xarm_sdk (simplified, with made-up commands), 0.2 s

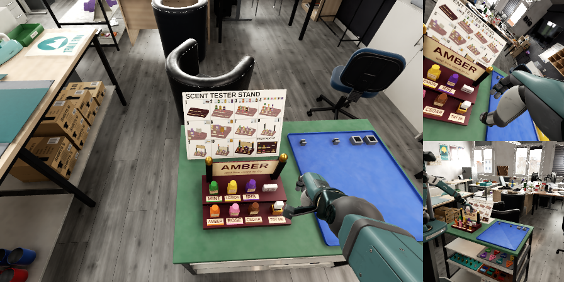R 200 442 241, 0 2 -100, 34 94 2, 46, tips 15 16 124, 21 77 125, 4 77 126. Base. Head 87 53. Camera -56 247 776, 3 61 -80, 100 -5 0
arm.set_servo_cartesian([200.2, 442.4, 241.4, 179.1, -0.3, 160.1])
arm.set_gripper_position(403)
arm.move_thumb(15.2, 16.3, 124.0)
arm.move_index(20.7, 76.8, 125.4)
arm.move_middle(4.4, 76.9, 125.5)
base.move(0.0, 0.0, 0.0)
head.move(87.1, 52.7)

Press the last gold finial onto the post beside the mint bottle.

arm.set_servo_cartesian([254.5, 407.7, 241.3, 179.6, -0.1, 152.6])
arm.move_thumb(15.2, 16.4, 124.0)
arm.move_index(20.6, 77.4, 125.3)
arm.move_middle(4.4, 76.8, 125.6)
base.move(-0.2, 0.0, 0.0)
